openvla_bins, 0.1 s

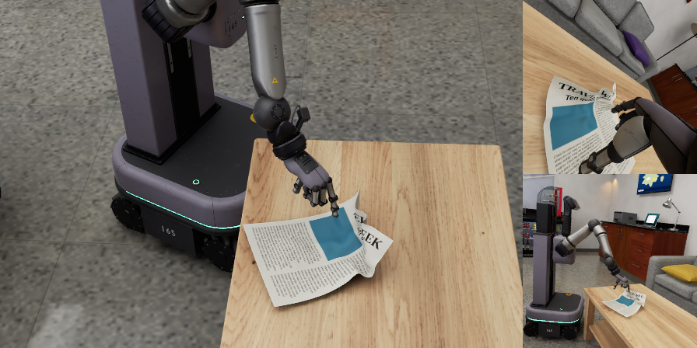R 105 53 1682, 5 74 67, 71 45 -55, 61, tips 12 -11 103, 13 89 103, 5 37 62, -8 34 55. Camera 1699, -5 -74 -67

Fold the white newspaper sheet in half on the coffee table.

129 129 127 127 127 125 190 128 129 128 127 126 128 128 128 128 128 128 128
